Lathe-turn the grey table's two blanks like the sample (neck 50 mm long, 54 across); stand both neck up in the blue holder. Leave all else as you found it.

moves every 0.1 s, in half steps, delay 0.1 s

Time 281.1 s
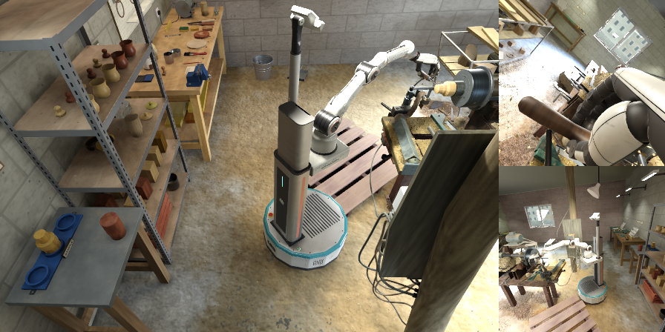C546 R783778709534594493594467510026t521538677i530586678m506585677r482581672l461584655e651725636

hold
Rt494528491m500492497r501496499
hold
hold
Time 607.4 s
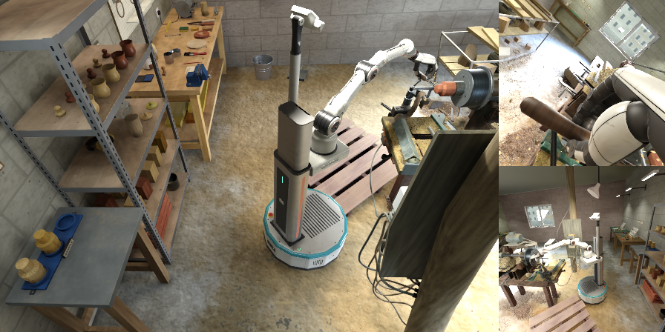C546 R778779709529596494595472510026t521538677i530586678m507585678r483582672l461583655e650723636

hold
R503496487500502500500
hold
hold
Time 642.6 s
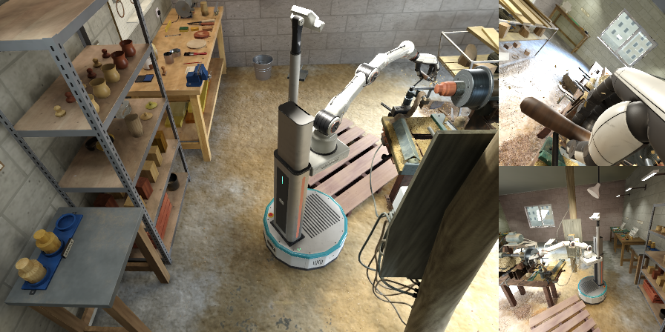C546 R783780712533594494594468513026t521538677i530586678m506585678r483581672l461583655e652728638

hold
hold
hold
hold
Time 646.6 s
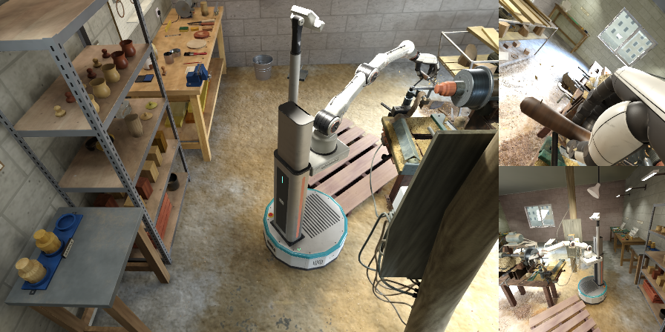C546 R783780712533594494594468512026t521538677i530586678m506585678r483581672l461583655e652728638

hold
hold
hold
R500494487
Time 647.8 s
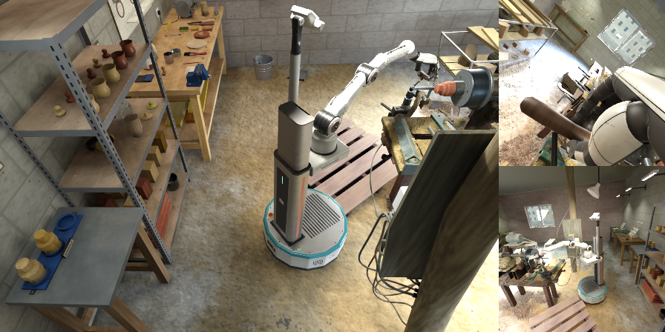C546 R783779712533594494594468512026t521538676i530586678m506585678r482581672l461583655e652728637

hold
hold
hold
hold
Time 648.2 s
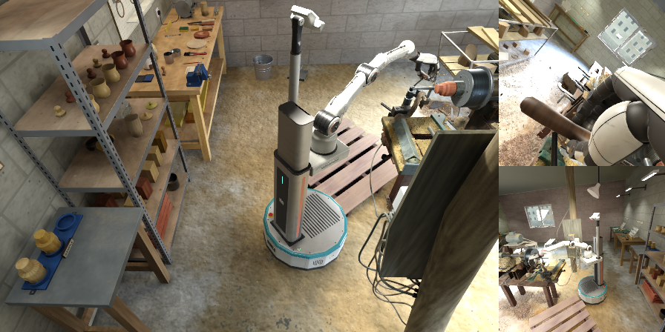C546 R783779711533594494594468512026t521538676i530586678m506585678r482581672l461583655e652728637

hold
hold
hold
hold
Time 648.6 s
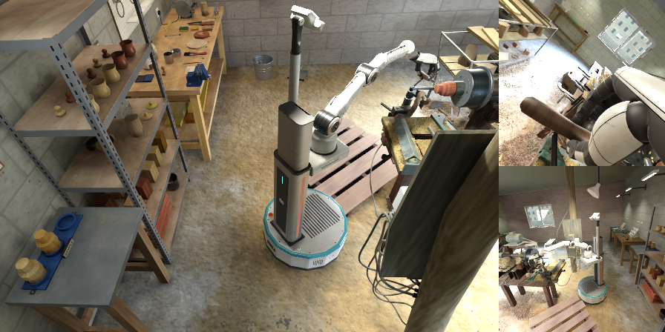C546 R783779711533594494594468512026t521538676i530586678m506585678r482581672l461583655e652728637

hold
hold
hold
hold
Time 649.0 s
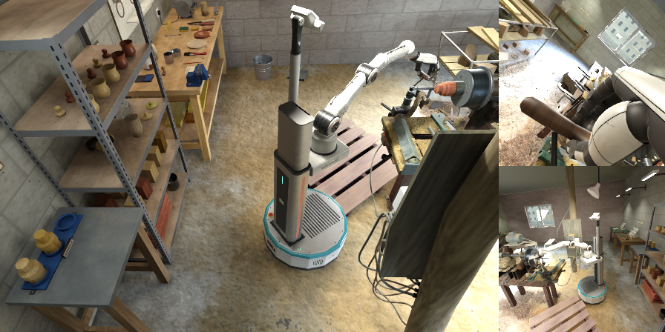C546 R783779711533594494594468512026t521538676i530586678m506585678r482581672l461583655e652728637

R500496487
hold
hold
hold
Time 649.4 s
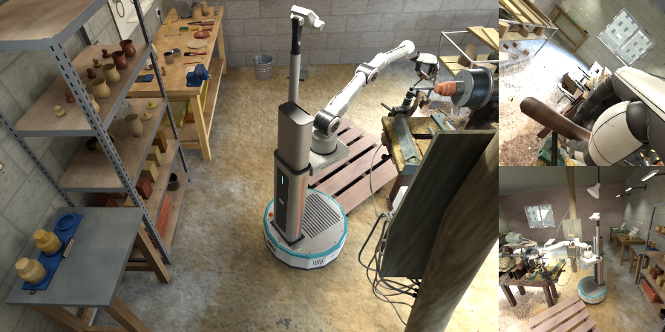C546 R783780711533594494594468512026t521538676i530586678m506585678r482581672l461583655e652727637

hold
hold
hold
hold
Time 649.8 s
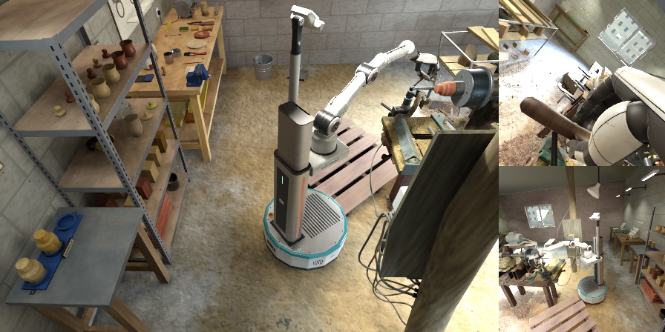C546 R783780711533594494594468512026t521538676i530586678m506585678r482581672l461583655e652727637

hold
hold
R503494487
R503494487500500500500
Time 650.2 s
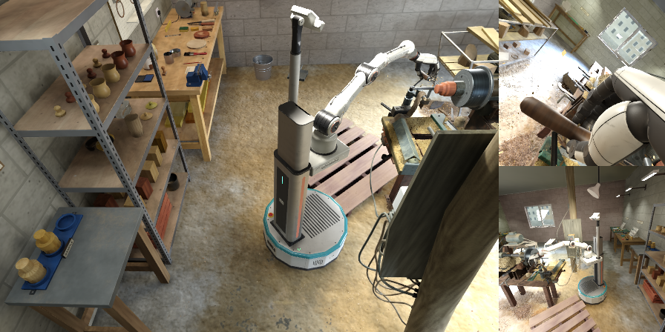C546 R783779711533594494594468512026t521538676i530586678m506585678r482581672l461583655e652727637

hold
hold
hold
hold
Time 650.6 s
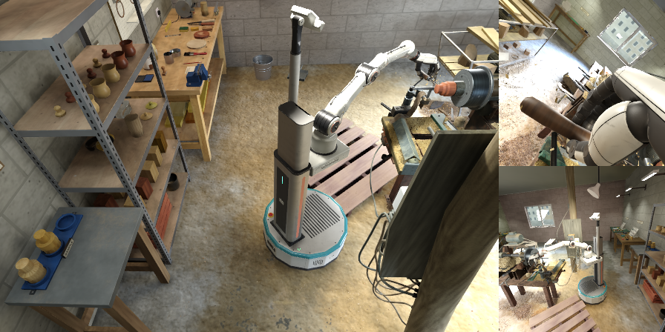C546 R783779711533594495594468512026t521538676i530586678m506585678r482581672l461583655e652727637

hold
hold
hold
hold
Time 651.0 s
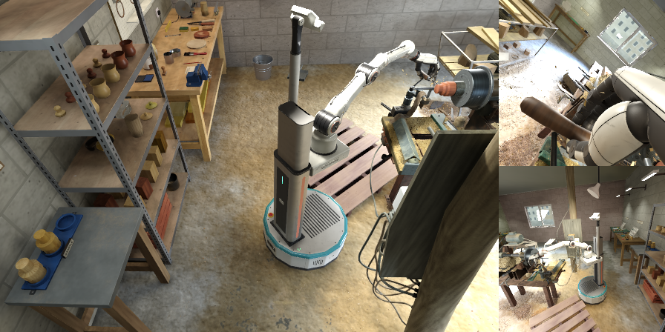C546 R783779711533594495594468512026t521538676i530586678m506585678r482581672l461583655e652727637

R500496487
hold
hold
hold
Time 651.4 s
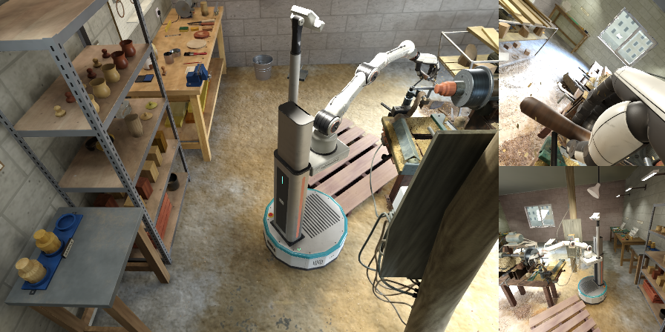C546 R783779711533594495594468512026t521538676i530586678m506585678r482581672l461583655e652727637

hold
hold
hold
hold
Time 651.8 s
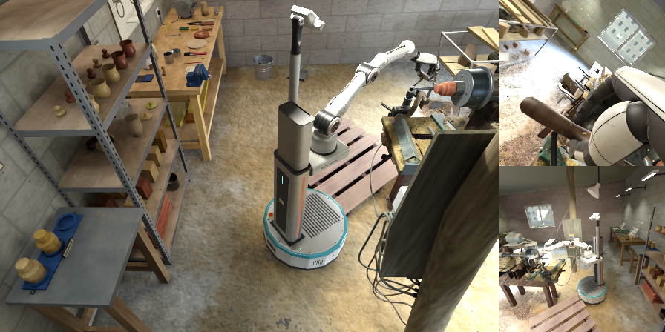C546 R783779711533594495594468512026t521538676i530586678m506585678r482581672l461583655e652727637

hold
hold
hold
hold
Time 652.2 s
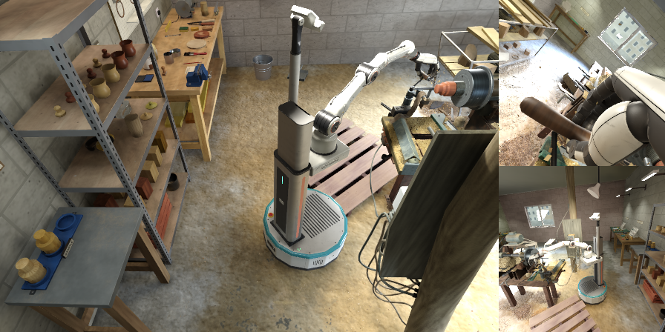C546 R783779711533594495594468512026t521538676i530586678m506585678r482581672l461583655e652727637

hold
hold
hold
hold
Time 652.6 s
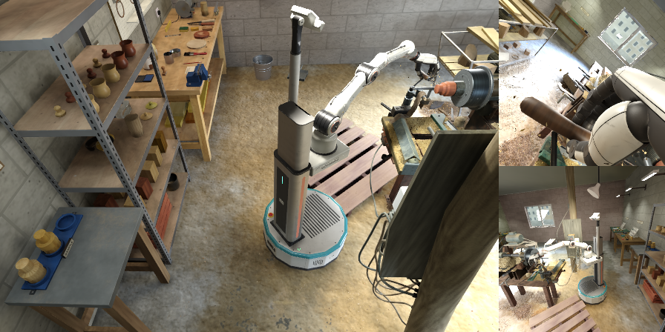C546 R783779711533594495594468512026t521538676i530586678m506585678r482581672l461583655e652727637

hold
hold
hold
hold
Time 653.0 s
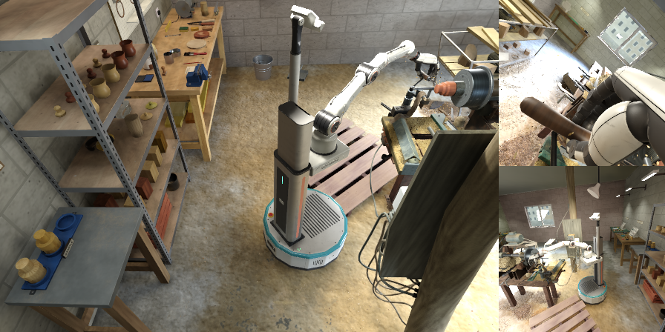C546 R783779711533594495594468512026t521538676i530586678m506585678r482581672l461583655e652727637

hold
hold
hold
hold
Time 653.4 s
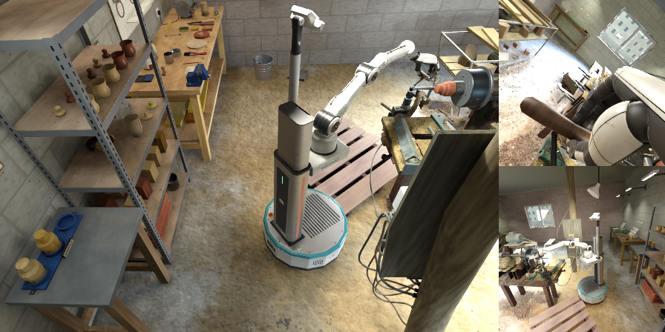C546 R783779711533594495594468512026t521538676i530586678m506585678r482581672l461583655e652727637

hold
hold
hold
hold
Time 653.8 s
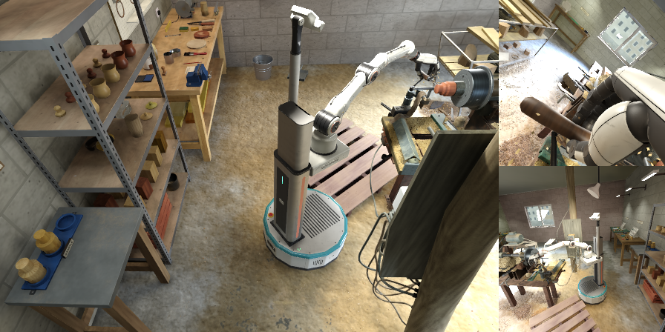C546 R783779711533594495594468512026t521538676i530586678m506585678r482581672l461583655e652727637

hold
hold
R503494487
hold
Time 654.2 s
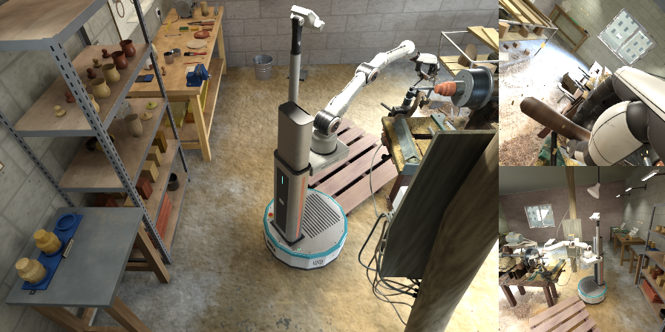C546 R783779711533594495594468512026t521538676i530586678m506585678r482581672l461583655e652727637

hold
hold
hold
hold
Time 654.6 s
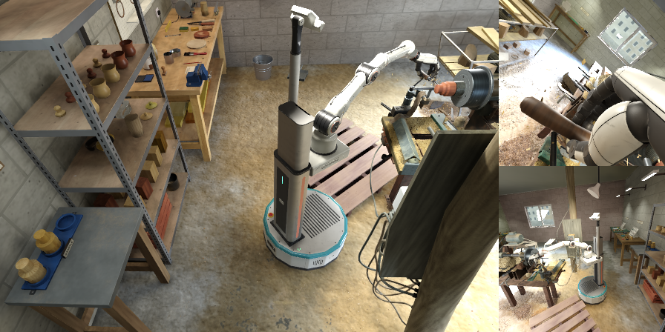C546 R783779711533594495594468512026t521538676i530586678m506585678r482581672l461583655e652727637

hold
hold
hold
hold
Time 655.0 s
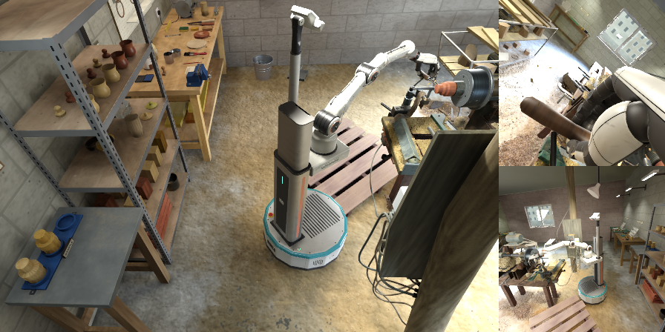C546 R783779711533594495594468512026t521538676i530586678m506585678r482581672l461583655e652727637

hold
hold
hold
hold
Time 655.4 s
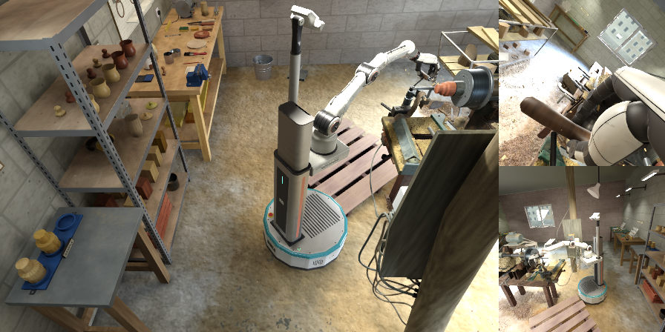C546 R783779711533594495594468512026t521538676i530586678m506585678r482581672l461583655e652727637

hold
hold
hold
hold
